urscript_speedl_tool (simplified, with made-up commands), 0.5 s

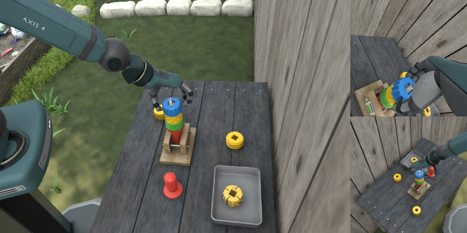R -79 554 583, 0 100 0, 97 0 24, 61, tips 15 9 124, 21 85 126, 4 85 125. Camera 1533, -9 72 69, 99 12 0

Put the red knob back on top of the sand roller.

speedl(in_tool([-0.083, -0.032, -0.061, -0.01, -0.08, 0.05]), a=5)
rq_move(88)
set_thumb([0.000, 0.000, 0.000])
set_index([0.000, 0.000, 0.000])
set_middle([0.000, 0.002, 0.000])
